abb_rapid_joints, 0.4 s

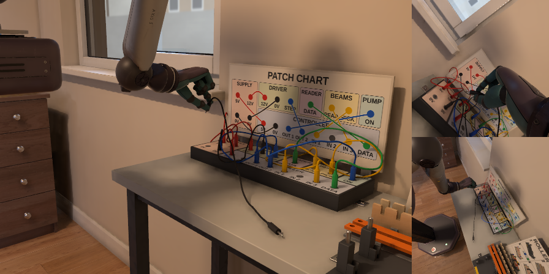R joints 18 64 21 124 -5 -81 -37, 556 35 170, 66 -15 -74, 75 26 61, 1, tips 15 35 125, 16 57 126, 7 45 63, -10 43 56, -22 41 51. Torso joints 778. Base. Camera -98 -701 332, 64 73 -25, 75 -66 1
MoveAbsJ [17.8,63.8,21.3,124.4,-5.3,-81.1,-36.5], vmax, fine, tool0;
g_MoveTo 0.7;
Set_thumb [15.2,35.1,125.1];
Set_index [15.9,56.8,126.4];
Set_middle [6.7,44.8,63.3];
Set_ring [-10.4,42.7,55.9];
Set_little [-22.1,41.5,51.0];
Set_torso [777.6];
Set_base [0.0,0.0,0.0];

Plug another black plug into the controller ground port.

MoveAbsJ [12.6,57.9,20.9,122.4,13.6,-75.7,-52.7], vmax, fine, tool0;
g_MoveTo 0.0;
Set_thumb [15.4,43.5,123.0];
Set_index [17.8,48.9,123.5];
Set_middle [6.8,44.3,65.8];
Set_ring [-10.3,41.6,58.5];
Set_little [-21.0,41.0,52.6];
